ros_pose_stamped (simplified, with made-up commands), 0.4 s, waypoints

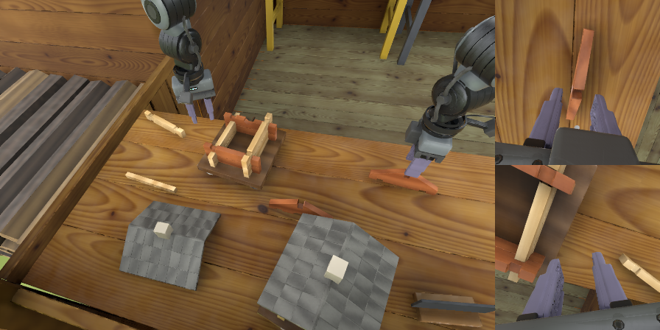R 444 -175 119, 0 0 -100, 58 -81 0, 36. L 407 361 87, 0 0 -100, -100 -1 0, 36. Camera 884 196 621, -52 -30 -80, -39 92 -9
right_pose: {position: {x: 0.4440, y: -0.1752, z: 0.1189}, orientation: {x: -0.952, y: -0.305, z: -0.002, w: 0.001}}
right_gripper: {position: 0.0358}
left_pose: {position: {x: 0.4073, y: 0.3612, z: 0.0875}, orientation: {x: 0.709, y: -0.705, z: -0.002, w: 0.000}}
left_gripper: {position: 0.0361}

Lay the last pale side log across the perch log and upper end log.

right_pose: {position: {x: 0.4336, y: -0.2887, z: 0.0890}, orientation: {x: -0.828, y: -0.561, z: 0.001, w: -0.001}}
left_pose: {position: {x: 0.4069, y: 0.3611, z: 0.0874}, orientation: {x: 0.709, y: -0.705, z: -0.002, w: 0.000}}
